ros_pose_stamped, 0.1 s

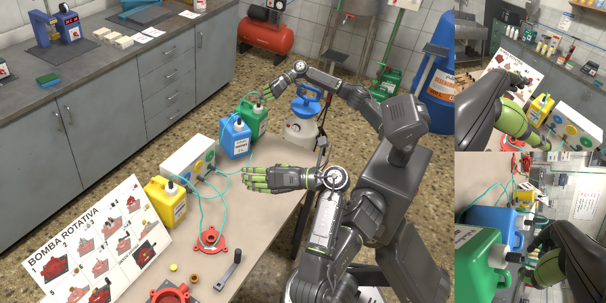R 661 -224 218, 72 38 -59, -37 92 14, 17, tips 15 24 124, 15 69 126, 7 44 74, -10 41 65, -22 40 59. L 336 340 405, 79 -33 -52, -48 -86 -18, 96, tips 15 12 123, 21 -106 124, 4 -106 125, -13 -107 122, -28 -104 102. Base. Camera -10 1070 1180, 41 -63 -66, -82 -57 4
right_pose: {position: {x: 0.6610, y: -0.2239, z: 0.2182}, orientation: {x: -0.141, y: 0.879, z: 0.147, w: 0.430}}
right_gripper: {position: 0.0173}
right_thumb: {thumb_x: 0.0152, thumb_y: 0.0242, thumb_z: 0.1243}
right_index: {index_x: 0.0152, index_y: 0.0693, index_z: 0.1255}
right_middle: {middle_x: 0.0066, middle_y: 0.0437, middle_z: 0.0737}
right_ring: {ring_x: -0.0099, ring_y: 0.0409, ring_z: 0.0649}
right_little: {little_x: -0.0220, little_y: 0.0397, little_z: 0.0588}
left_pose: {position: {x: 0.3364, y: 0.3398, z: 0.4054}, orientation: {x: 0.831, y: -0.260, z: 0.489, w: 0.047}}
left_gripper: {position: 0.0960}
left_thumb: {thumb_x: 0.0150, thumb_y: 0.0120, thumb_z: 0.1231}
left_index: {index_x: 0.0211, index_y: -0.1056, index_z: 0.1242}
left_middle: {middle_x: 0.0039, middle_y: -0.1062, middle_z: 0.1253}
left_ring: {ring_x: -0.0126, ring_y: -0.1069, ring_z: 0.1215}
left_little: {little_x: -0.0281, little_y: -0.1044, little_z: 0.1022}
base: {forward: 0.0000, left: 0.0000, turn_left: 0.000}

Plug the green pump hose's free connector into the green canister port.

right_pose: {position: {x: 0.6394, y: -0.2368, z: 0.2382}, orientation: {x: -0.140, y: 0.880, z: 0.147, w: 0.430}}
right_gripper: {position: 0.0170}
right_thumb: {thumb_x: 0.0153, thumb_y: 0.0242, thumb_z: 0.1241}
right_index: {index_x: 0.0153, index_y: 0.0690, index_z: 0.1251}
right_middle: {middle_x: 0.0065, middle_y: 0.0439, middle_z: 0.0733}
right_ring: {ring_x: -0.0099, ring_y: 0.0399, ring_z: 0.0659}
right_little: {little_x: -0.0218, little_y: 0.0399, little_z: 0.0586}
left_pose: {position: {x: 0.3360, y: 0.3396, z: 0.4055}, orientation: {x: 0.831, y: -0.260, z: 0.490, w: 0.046}}
base: {forward: 0.0000, left: 0.0002, turn_left: 0.000}
